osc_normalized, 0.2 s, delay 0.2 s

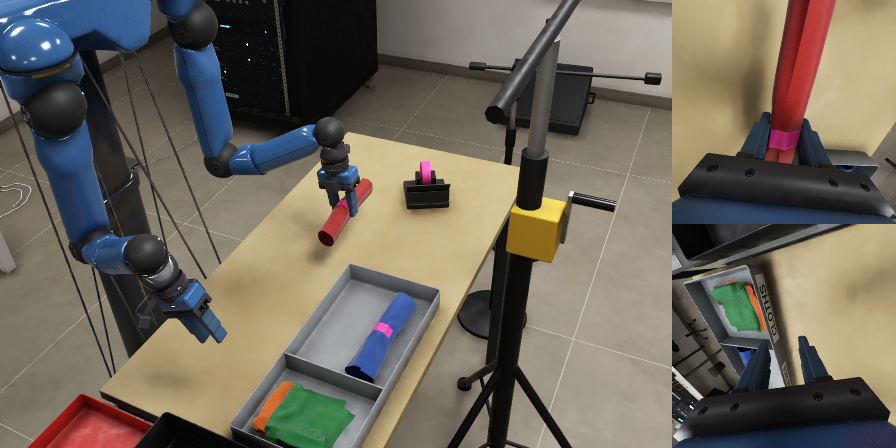R 393 -269 160, 42 12 -90, -91 1 -42, 40. L 418 276 112, 14 0 -99, 99 2 14, 39. Base. Camera 1119 -993 1165, -40 69 -60, 89 46 -6

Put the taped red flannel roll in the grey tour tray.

[0.000, 0.000, 0.000, 0.000, 0.000, 0.000, 0.15, 0.083, -0.201, 0.000, 0.000, 0.000, 0.000, 0.38, 0.000, 0.000, 0.000]
